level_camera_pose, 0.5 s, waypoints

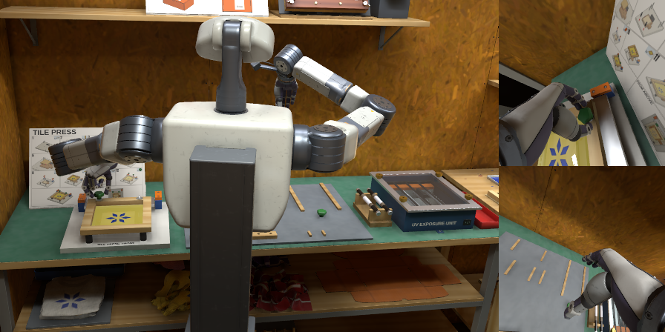R 121 464 1747, 0 100 0, 5 0 100, 96, tips 15 -12 123, 21 106 124, 4 106 125, -13 107 122, -28 104 102. L -503 768 1700, 0 100 0, 91 0 41, 35, tips 15 -22 124, 23 -71 125, 6 -71 126, -10 -40 66, -21 -39 59. Base. Camera 869, 1 36 93, 100 -4 0
R530616687500600500505500600096t500500500i500500500m500500500r500500500l500500500 L374692675500600500591500541035t500500500i500500500m500500500r500500500l500500500 B500500500

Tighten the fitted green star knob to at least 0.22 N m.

L374692675500600500587500549016t500490498i500506500m500508499r500500499
